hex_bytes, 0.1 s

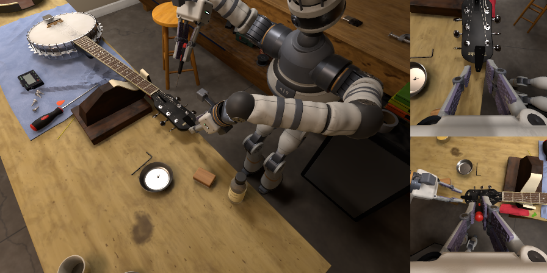R -62 426 597, -28 83 -48, -79 9 61, 13. L -22 590 465, -44 80 40, 67 0 74, 32. Camera 670, 0 81 58, 100 0 0

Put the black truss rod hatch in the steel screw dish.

800800800800800800FFF7F8805821800800800BBB
